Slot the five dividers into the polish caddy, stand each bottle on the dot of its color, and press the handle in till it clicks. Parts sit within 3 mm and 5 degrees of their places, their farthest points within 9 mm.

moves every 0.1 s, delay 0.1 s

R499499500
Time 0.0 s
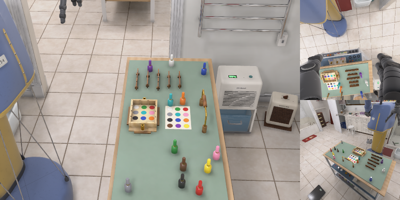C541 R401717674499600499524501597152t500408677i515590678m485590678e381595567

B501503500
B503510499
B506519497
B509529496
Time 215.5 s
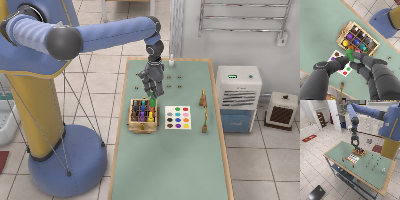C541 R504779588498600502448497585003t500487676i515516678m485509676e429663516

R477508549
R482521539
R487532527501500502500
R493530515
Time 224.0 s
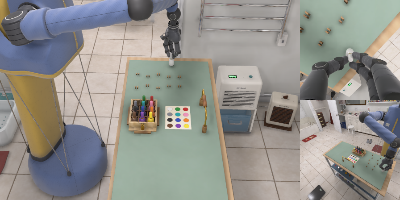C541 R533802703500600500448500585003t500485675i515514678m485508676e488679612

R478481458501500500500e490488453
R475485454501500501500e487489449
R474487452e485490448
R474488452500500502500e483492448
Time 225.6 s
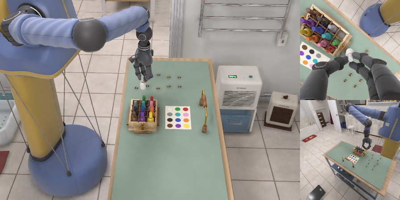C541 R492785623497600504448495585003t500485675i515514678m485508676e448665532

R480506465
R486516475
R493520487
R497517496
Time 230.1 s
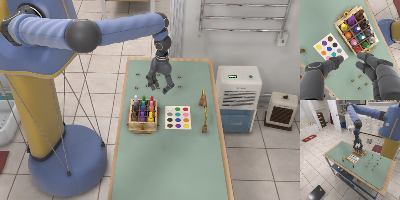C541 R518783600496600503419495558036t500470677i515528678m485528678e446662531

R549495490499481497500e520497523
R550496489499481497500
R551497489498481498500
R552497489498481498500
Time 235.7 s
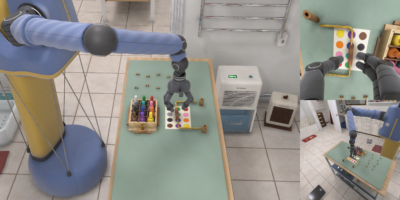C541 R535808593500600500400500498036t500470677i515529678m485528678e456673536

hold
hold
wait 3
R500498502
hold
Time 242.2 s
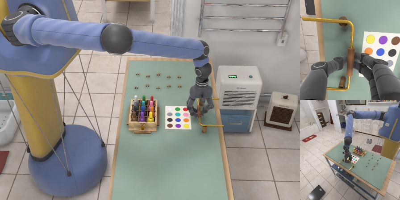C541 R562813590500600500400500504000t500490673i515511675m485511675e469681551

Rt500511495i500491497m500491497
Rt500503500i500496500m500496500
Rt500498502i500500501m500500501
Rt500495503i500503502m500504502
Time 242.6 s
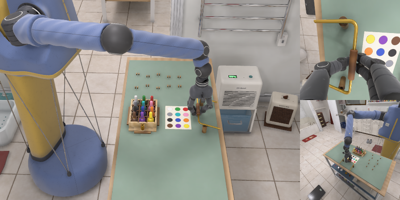C541 R562813590500600500400500504000t500495672i515507675m485507675e469681551

Rt500493503i500505502m500505502
R499498501t500492503i500506502m500506502
R499496501500500499500t500494502i500505501m500505501
R498493501500500497500t500496501
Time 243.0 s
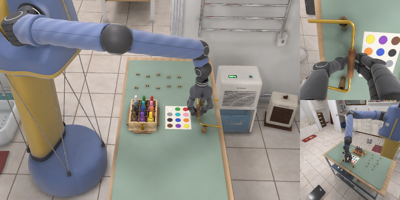C541 R562813590500600500400500504002t500487675i515512677m485512677e469681551

R497489501500500495500t500495501i500504501m500504501
R496485501500500494500
R497487501500500495500t500497501
hold
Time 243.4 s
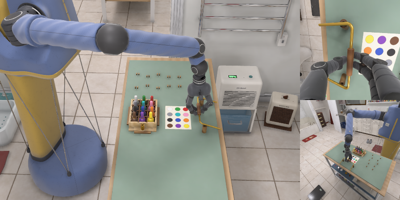C541 R561809590507600500400507504012t500482676i515516678m485516678e465678547

hold
hold
R499497501500500499500t500501500
R498494501500500498500
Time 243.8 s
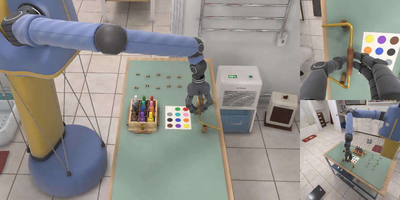C541 R561808590508600500400508503013t500481677i515517678m485517678e464677545

R497489501500500496500
R497486502500500495500
R496485502499500494500
R496485501499500493500t500502499
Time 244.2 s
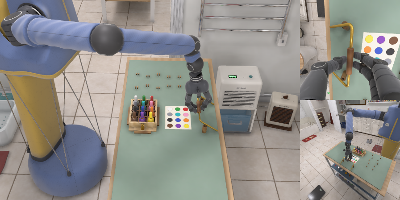C541 R560804590516599499401516503014t500481677i515517678m485517678e460674541

R496485501500500493500i500499500m500499500
R496484501500500493500
R496484501500500493500
R497483502500500493500
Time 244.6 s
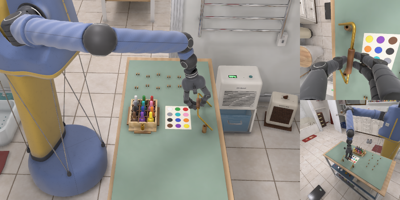C541 R559798590526597499403526503013t500482677i515517678m485517678e454671535

R497484502500500493500
R497484502500500493500t500502500
R496484501500500494500e489494491
R496484501500500494500
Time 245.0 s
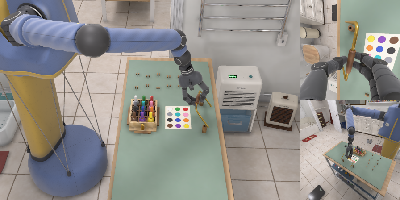C541 R559792590534594499406534503012t500482677i515517678m485517678e450670531

R496484502500500493500m500498499
R496484502500500493500
R496484501500500493500
R497486502500500494500
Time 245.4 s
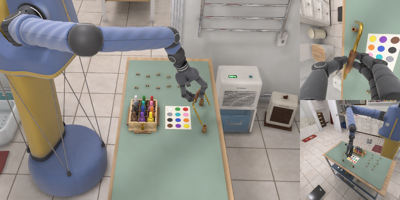C541 R558786590543590499410543503011t500483677i515517678m485517678e444667527

R497490502499500496500t500500499
R498493501499500497500
hold
hold
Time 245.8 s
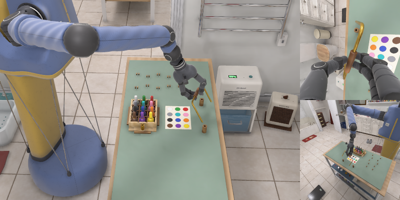C541 R557783590548588498412548503012t500482676i515517678m485516678e441666525

hold
R499498502500500501500
R498498502500500502500
R496498502500500504500
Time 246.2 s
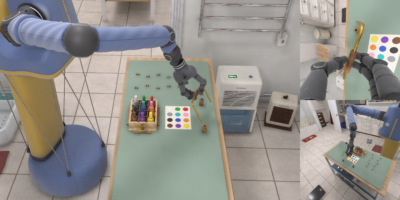C541 R557783590547588498412547503012t500482676i515517678m485516678e441666525

R495498502500500507500m500499500
R493498502500500509500
R491498501500500511500t500500501
R490498501501500512500e510494513
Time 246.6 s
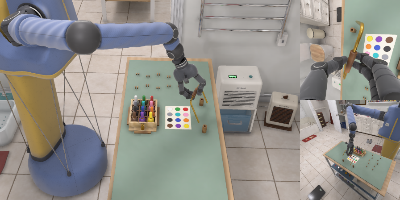C541 R554783590536593499407536503012t500482676i515517678m485517678e444664528

R490498502501500513500
R490499502500500514500
R490500501500500514500t500501499
R490499502500500513500
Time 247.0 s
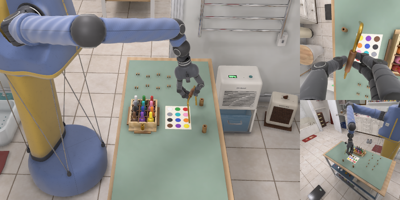C541 R550783590520598500402520503013t500481677i515517678m485516678e447661532

R490498501500500512500
R492499501500500510500t500501499
R494499501500500508500
R495499502500500506500
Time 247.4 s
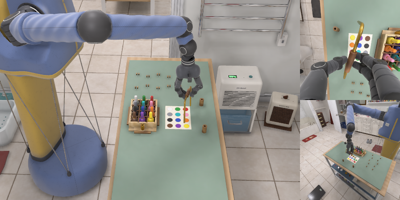C541 R546783590504600500400504504012t500482676i515517678m485516678e451660538

Rt500501500
R498498502499500502500
R499498501
Rt500502500
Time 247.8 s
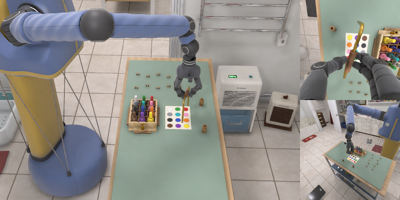C541 R545783591499600500400499504012t500482677i515517678m485517678e454660541

hold
hold
R499499501501500499500
R499500501502500499500
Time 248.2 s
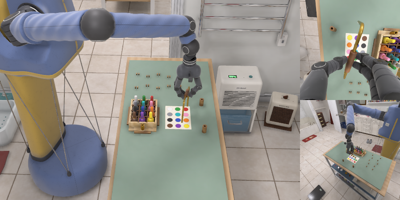C541 R545783590500600500400500504012t500482677i515517678m485517678e454660541

R499502501504500499500
R499504501506500499500
R499506500508500499500
R499507500509500498500
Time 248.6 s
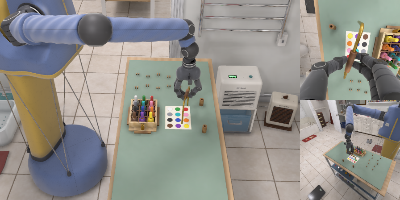C541 R545785591501600507400501504012t500482677i515517678m485517678e452663537

R499509500510500498500
R499509500511500498500t500501499
R499509500511500498500
R499509500510500498500i500500499
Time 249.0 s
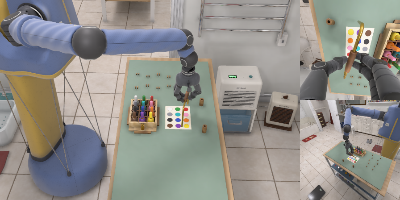C541 R545789590503598521400503504012t500482677i515517678m485517678e447670528

R500510501508500499500
R499511502505500499500
R500509502
R499506501e501503500
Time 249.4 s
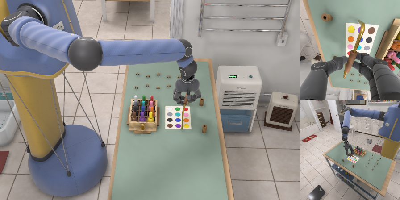C541 R545795591505595530400504504012t500482676i515517678m485517678e444678522

Re502500502
Ri500499500
Rt500500501
hold
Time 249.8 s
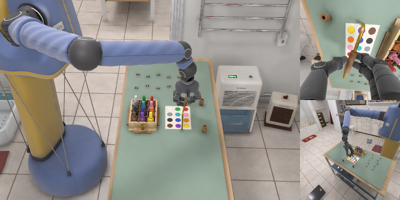C541 R545795590505595530400504504012t500482676i515517678m485517678e444678522

Rt500495500i500505500m500503499
R499499502t500493500m500505500
R499500502m500506500
Rt500498500
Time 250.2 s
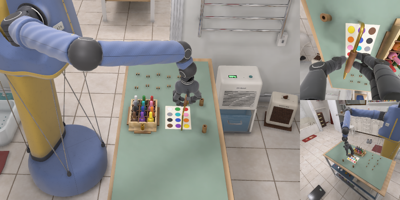C541 R545795591505595530400504504021t500477677i515521678m485520678e444678522

R500499501m500502500
R500498501
R499497501
R499497502499501501500
